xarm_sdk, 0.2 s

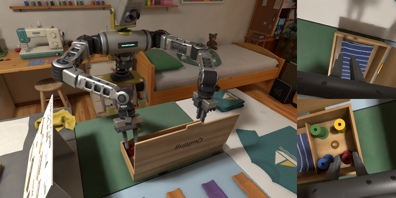R 581 -144 68, 34 0 -94, 1 -100 0, 31. L 582 200 111, 0 0 -100, 100 1 0, 17. Base. Camera 1121 -311 648, -77 34 -53, 39 92 3
right.set_servo_cartesian([581.0, -144.3, 67.8, 179.7, -20.0, 0.8])
right.set_gripper_position(239)
left.set_servo_cartesian([582.4, 199.7, 111.3, 179.9, -0.2, 90.4])
left.set_gripper_position(135)
base.move(0.0, 0.0, 0.0)

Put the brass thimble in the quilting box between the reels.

right.set_servo_cartesian([559.5, -132.1, 90.8, 179.7, -19.9, 0.8])
left.set_servo_cartesian([582.2, 199.7, 111.4, 179.9, -0.2, 90.4])
